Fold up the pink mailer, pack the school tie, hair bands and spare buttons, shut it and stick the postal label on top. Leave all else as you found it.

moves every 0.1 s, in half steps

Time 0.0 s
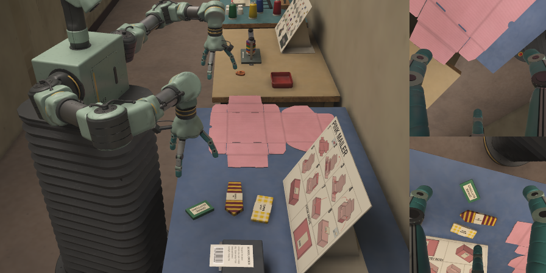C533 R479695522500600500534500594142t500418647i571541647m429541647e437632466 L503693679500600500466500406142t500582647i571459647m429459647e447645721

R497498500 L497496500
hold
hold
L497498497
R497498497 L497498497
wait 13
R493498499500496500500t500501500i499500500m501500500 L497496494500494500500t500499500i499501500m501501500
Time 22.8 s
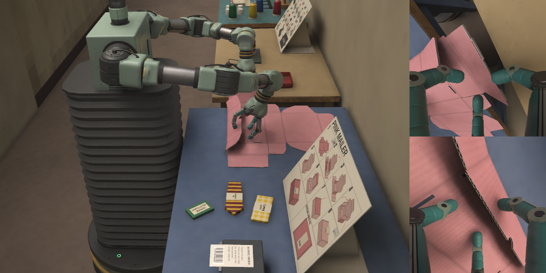C533 R531739629461592501459481589068t500458644i537520644m464520644e509661580 L537731702500597477504523597042t500527628i526485633m474485633e482674759

Ri476500496m491503502 L495478431523502500500
Rt500499501i476500496 L496488432525502500500t500494501
L498496439525500500500t500501505
L498500442525500500500t500504506
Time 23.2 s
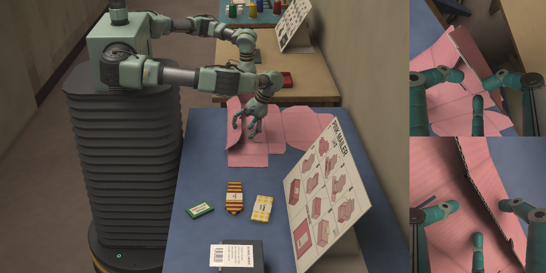C533 R531739629461592502459481589068t500459644i537522644m464522644e509661580 L536728691500600491506509599035t500516625i526485633m474485633e491672752

L497506446524500498500t500508507
R496530501 L498512451523500500500t500510508
R496530499t500497501 L497504455518500498500t500511508
L497486455513500501500t500508507
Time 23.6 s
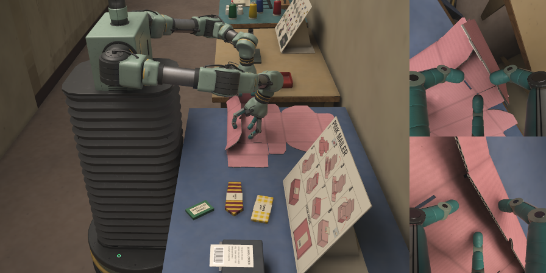C533 R531739629461592502459481589068t500459644i537522644m464521644e509661580 L536727685501600504505496600044t500530632i526485633m474485633e499669743

R496532499m491501502 L497478460t500504505
R496530499 L498482473
R494530497i477497496 L500486492500500500500t500499499
Rt500496501 L499494499t500499498
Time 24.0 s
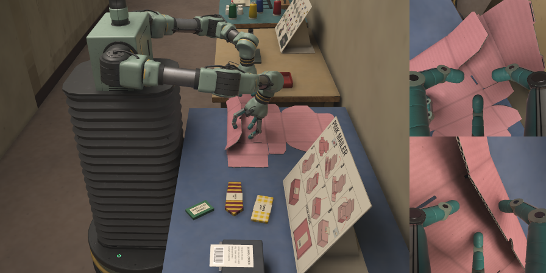C533 R531739629461592503459480589067t500460644i536523644m464522644e509661579 L536725680500600506505494600045t500531635i526485633m474485633e502667738

Rm491500501 Lt500499498
hold
R496530499t500495501i478496495
Ri478495495m491499501
hold
R496530499
Ri478495496m491499502
Rt500495502i478494496 L503500500
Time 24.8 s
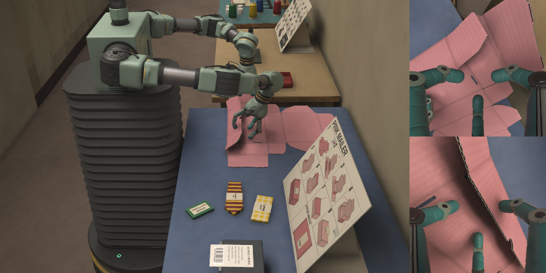C533 R531739629461592502458480589068t500460643i536523644m464522644e509661579 L535725680501600506505494600045t500530633i526485633m474485633e502667738

L504502499
Ri479494496m491498502
Rt500494502
Ri479494496
Rm490498502
Ri479494496
Ri479493496 L508498500
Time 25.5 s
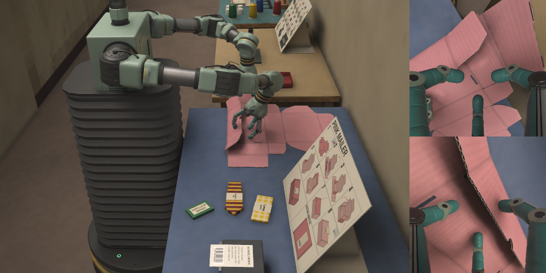C533 R531739629461592502458480589068t500459644i536522644m464521644e509661579 L536725680501600506505494600045t500530633i526485633m474485633e502667738

L544494504497500500500
Rm490498502 L584490509494500500500
L611494521482500502500
L615506531470500502500
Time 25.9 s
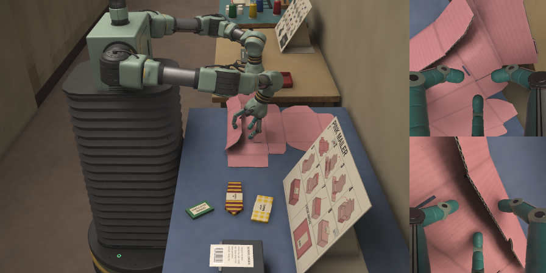C533 R531739629461592502459480589067t500459644i536521644m464521644e509661579 L546724682500600502506498600045t500530633i526485633m474485633e504666736

L604530543463500500500
L587556543463500500500
L556588532475500500500
L528606517
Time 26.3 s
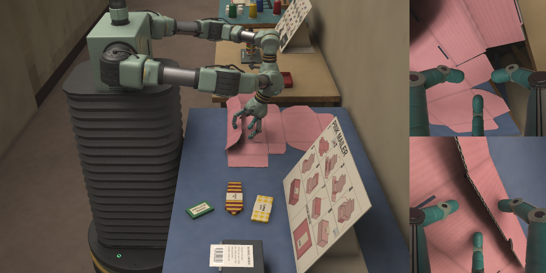C533 R531739629461592502459480589067t500459644i537521644m464521644e509661579 L562731688498598483505517598045t500530633i526485633m474485633e503672734

L507590504
L500560500
L500524494
L500510486
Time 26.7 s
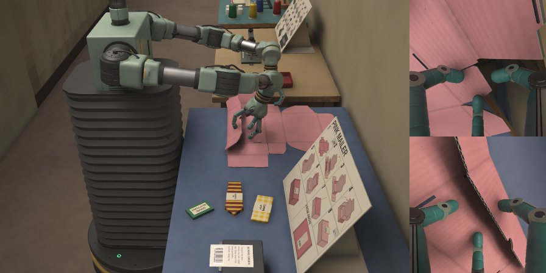C533 R531739629461592502459480589067t500459644i536521644m464521644e509661579 L562744688499598481505519598045t500530633i526485633m474485633e502679732

Rm489498502 L501500479
L500500475
L498498476
L497498477
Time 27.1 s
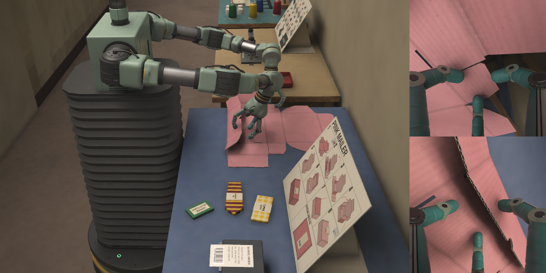C533 R531739629461592502459480589067t500459644i536521644m464521644e509661579 L563744685499598481505519598045t500531633i526485633m474485633e502679730

Ri479493497 L498498484
Rm489498501 L498498487t500498499
L498496490493500501500t500496499
L500490492487500502500t500495499
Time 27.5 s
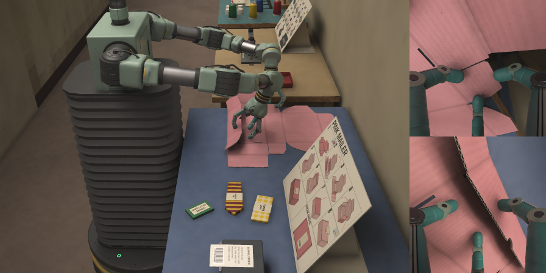C533 R531739629461592502459480589067t500458644i537521644m464521644e509661579 L562743684499598481505519598047t500534634i526485633m474485633e503679730

Ri479494496 L499486493484500502500t500494498
L499482493486502500500t500493498
L498478490486502500500t500492497
Rm488499501 L498472487487500502500t500492497
